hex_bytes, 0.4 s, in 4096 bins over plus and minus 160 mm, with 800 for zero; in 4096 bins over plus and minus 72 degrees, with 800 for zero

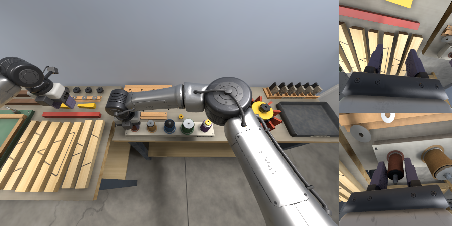R -169 520 231, 0 100 0, 100 0 8, 37. L -442 435 286, 0 100 0, 100 1 0, 50. Base. Head 0 61. Camera 1449, 0 87 49, 100 0 0

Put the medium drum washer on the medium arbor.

8E072F5947D78C97AF75580080080080080080078E800800800800800
